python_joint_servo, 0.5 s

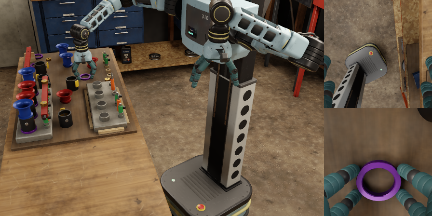R joints 94 71 -116 88 -88 67 -143, 463 -436 880, 0 0 -100, 94 -35 0, 45, tips 19 -30 131, 19 31 131, -19 32 131, -19 -30 131. L joints 129 82 -99 117 -70 114 9, 355 353 1170, 0 0 -100, 87 -50 0, 112, tips 19 66 131, 19 -66 131, -19 -66 131, -19 66 131. Torso joints 733. Base. Camera 1055 1071 1702, -48 -69 -54, -82 57 1
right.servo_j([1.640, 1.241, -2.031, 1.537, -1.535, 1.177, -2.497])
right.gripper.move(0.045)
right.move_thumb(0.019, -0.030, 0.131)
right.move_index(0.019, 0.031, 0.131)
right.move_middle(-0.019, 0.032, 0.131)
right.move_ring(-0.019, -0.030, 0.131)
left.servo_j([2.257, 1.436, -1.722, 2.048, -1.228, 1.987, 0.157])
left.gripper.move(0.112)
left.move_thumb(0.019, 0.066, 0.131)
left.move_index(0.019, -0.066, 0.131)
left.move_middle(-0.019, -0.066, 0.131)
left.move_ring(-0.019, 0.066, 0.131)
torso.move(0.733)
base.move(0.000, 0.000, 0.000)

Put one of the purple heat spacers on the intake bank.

right.servo_j([1.717, 1.217, -1.976, 1.693, -1.553, 1.299, -2.325])
right.gripper.move(0.025)
right.move_thumb(0.019, -0.022, 0.130)
right.move_index(0.019, 0.019, 0.129)
right.move_middle(-0.019, 0.019, 0.129)
right.move_ring(-0.019, -0.017, 0.129)
